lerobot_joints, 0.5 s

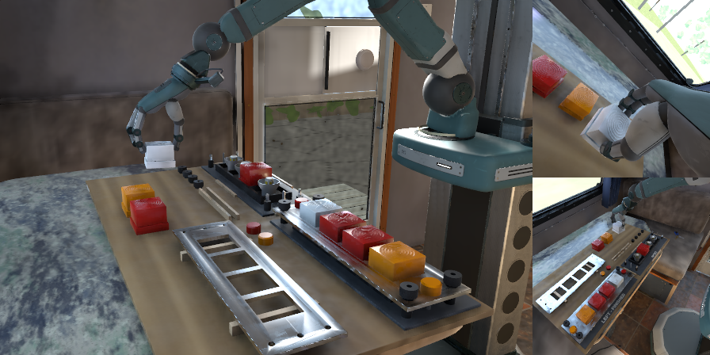R joints 11 35 84 22 -5, 721 -119 443, 2 -6 -100, 99 -13 2, 51, tips 16 13 124, 24 79 125, 6 79 125. Torso joints 488. Base. Camera 941 862 681, -41 -86 -30, -90 43 0
{"j1.pos": 11.2, "j2.pos": 35.4, "j3.pos": 84.0, "j4.pos": 22.2, "j5.pos": -4.9, "grip.pos": 53, "thumb_x.pos": 15.9, "thumb_y.pos": 13.4, "thumb_z.pos": 124.2, "index_x.pos": 23.9, "index_y.pos": 78.9, "index_z.pos": 124.9, "middle_x.pos": 6.5, "middle_y.pos": 78.9, "middle_z.pos": 125.2, "t1.pos": 487.5, "forward.pos": 0.0, "left.pos": 0.0, "turn_left.pos": 0.0}

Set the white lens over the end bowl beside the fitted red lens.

{"j1.pos": 7.6, "j2.pos": 16.8, "j3.pos": 114.0, "j4.pos": 9.4, "j5.pos": -4.3, "grip.pos": 38, "thumb_x.pos": 16.4, "thumb_y.pos": 19.3, "thumb_z.pos": 123.9, "index_x.pos": 23.7, "index_y.pos": 76.2, "index_z.pos": 124.6, "middle_x.pos": 6.3, "middle_y.pos": 76.8, "middle_z.pos": 125.5, "t1.pos": 487.5, "forward.pos": 0.1, "left.pos": 0.0, "turn_left.pos": 0.0}
